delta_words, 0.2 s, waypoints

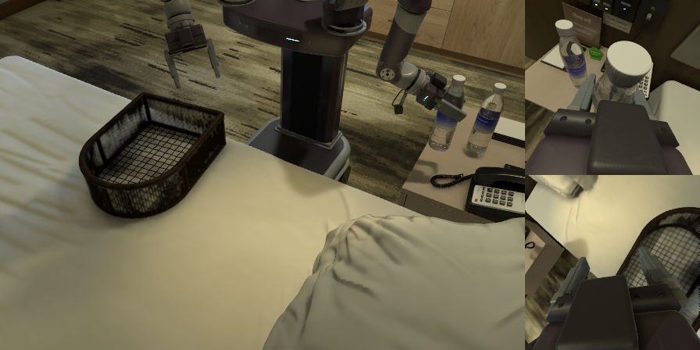R -172 617 1022, 27 75 -61, -95 13 -27, 93. L 519 725 1031, 86 44 -24, -27 -1 -96, 59. Camera 912, -1 68 73, 100 1 0

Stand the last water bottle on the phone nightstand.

R right 0 L right 36 down 8 away 41 ccw 8 close 8
